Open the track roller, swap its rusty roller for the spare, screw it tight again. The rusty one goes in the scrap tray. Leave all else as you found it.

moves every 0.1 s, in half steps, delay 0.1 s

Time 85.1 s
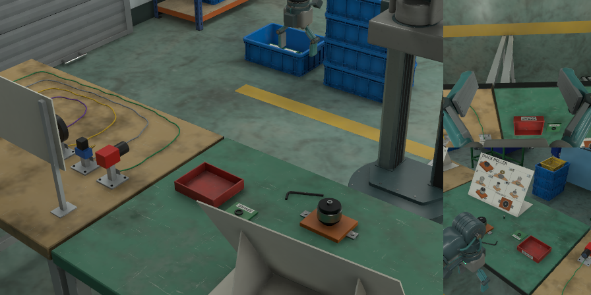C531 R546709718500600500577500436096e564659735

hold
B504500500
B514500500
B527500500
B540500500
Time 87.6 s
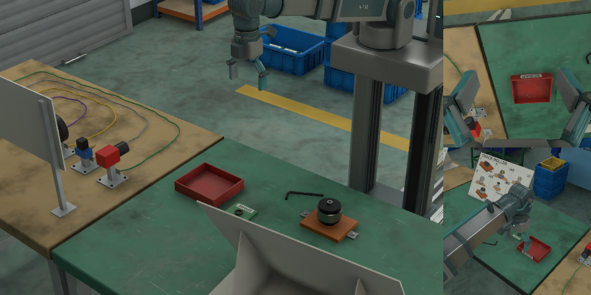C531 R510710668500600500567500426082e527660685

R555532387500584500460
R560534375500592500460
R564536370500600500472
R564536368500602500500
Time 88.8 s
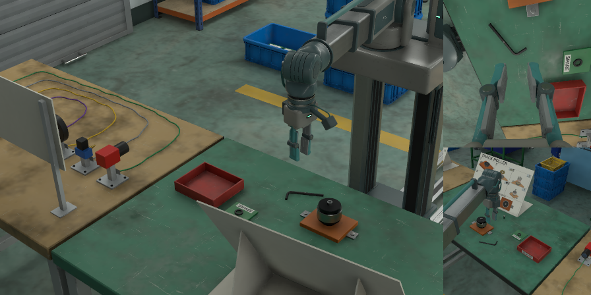C531 R542729601500600501413501452026e551674626

R559534377498602502500
R555530389498592502500
R543524412498574500500
R530516436498554500500
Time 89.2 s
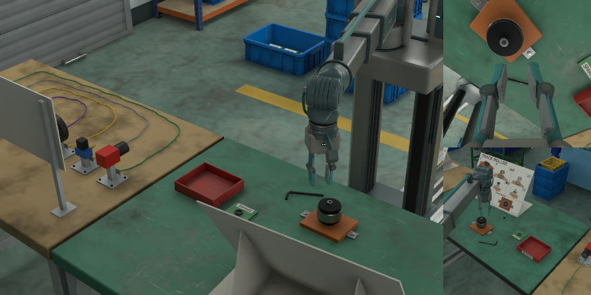C531 R551734583500600501400500500026e559679608

R518508465498532500500
hold
hold
R500500498
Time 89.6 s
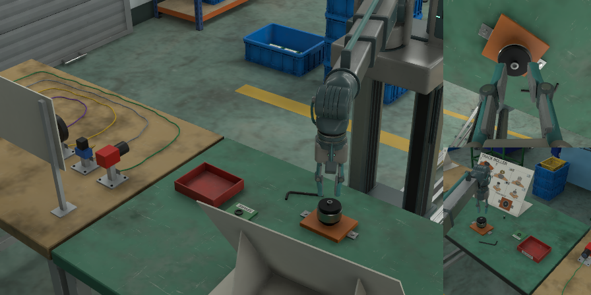C531 R553734580500600500400500510026e561680604

hold
hold
R503520510500500500494
R507536518
R509546523
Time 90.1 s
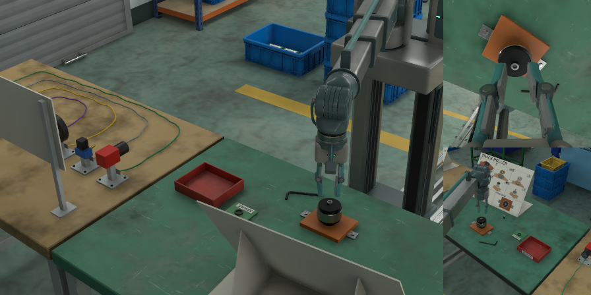C531 R553737581500600500400500510022e561682605

R507540516
R504534508
R502528504
R500520502
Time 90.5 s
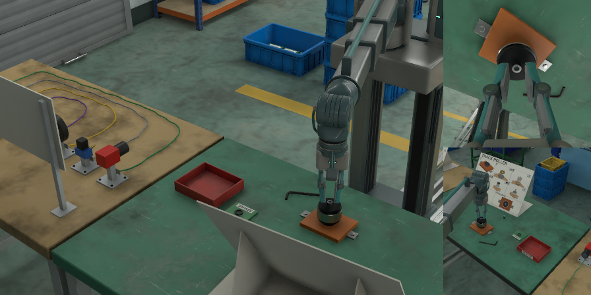C531 R554742583500600500400500510020e562687607

hold
R500502500
R500500500500500500486
hold
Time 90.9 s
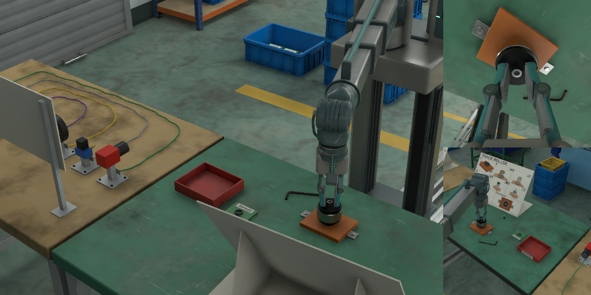C531 R554744584500600500400500510020e562689607

hold
hold
hold
hold
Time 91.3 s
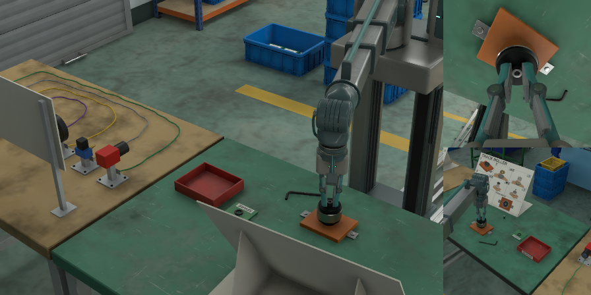C531 R554744584500600500400500510012e562689607

hold
hold
R500500500500450500500
R500500500500400500500
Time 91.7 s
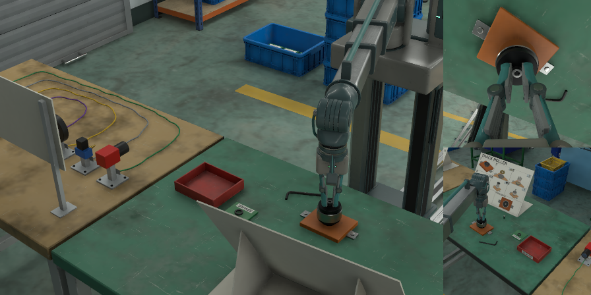C531 R554744584500600500400500505012e562689607

R500500500500360500500
R500500500500348500500
R500500500500346500500
R500500500500344500500
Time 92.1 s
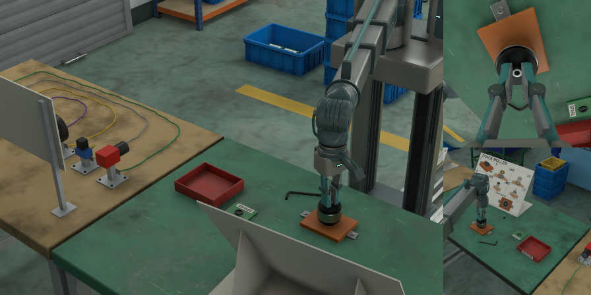C531 R554744584500600500437500423011e562688607

R500500500502344500500
R500500500502344500500
R500500500500344500500
R500500500500344500500
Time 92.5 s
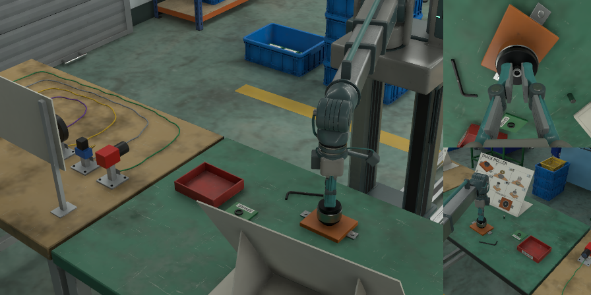C531 R554744584500600500521500402011e562688607

R500500500500344500500
R500500500500344500500
R500500500500344500500
R500500500500344500500
